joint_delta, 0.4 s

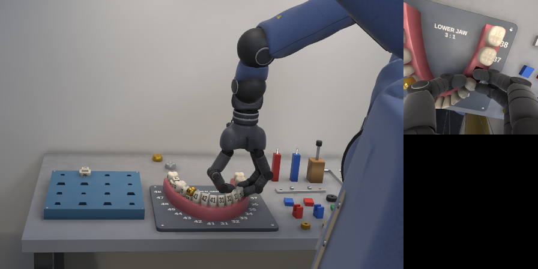R joints 10 124 -26 134 -57 14 -88, 404 -596 845, 1 0 -100, -82 -58 -1, 12, tips 0 -19 159, 15 13 159, -15 18 160. Torso joints 509. Base. Camera 94 777 1420, 27 -92 -30, -95 -31 7

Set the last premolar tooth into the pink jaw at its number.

R503504503500498506501504t500499500i500501500m500502500 B500500500
